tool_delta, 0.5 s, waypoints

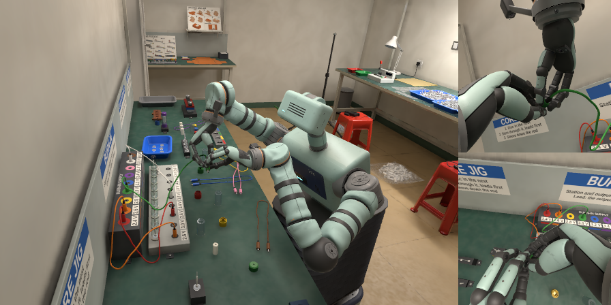R -44 425 778, 35 75 -57, -90 44 3, 6, tips 13 29 105, 20 48 106, 5 47 105. L -35 427 769, -86 51 -4, 44 77 46, 7, tips 12 -30 105, 20 -48 106, 5 -49 105. Base. Camera 747, 2 45 89, 100 -5 0

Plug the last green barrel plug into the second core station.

R500500500500500500494t500511496i499493497m500496498 L500500500500500500493t501493499i500503499m500502499 B500500500
